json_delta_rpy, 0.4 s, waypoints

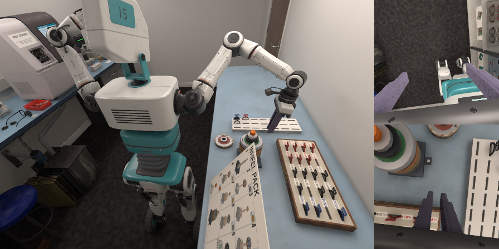R 131 -589 118, 0 19 -98, 100 -4 -1, 16. L 335 163 433, 0 0 -100, 0 -100 0, 128. Base. Camera -566 -377 700, 75 22 -62, 20 -97 -11

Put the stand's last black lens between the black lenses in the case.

{"right": {"position": {"x": 106.3, "y": 102.2, "z": 1.1}, "rotation": {"roll": 9.3, "pitch": -0.8, "yaw": 2.2}}, "left": {"position": {"x": 0.1, "y": 0.3, "z": -0.1}, "rotation": {"roll": -0.1, "pitch": 0.0, "yaw": 0.0}}, "base": {"forward": -0.1, "left": 0.0, "turn_left": 0.0}}
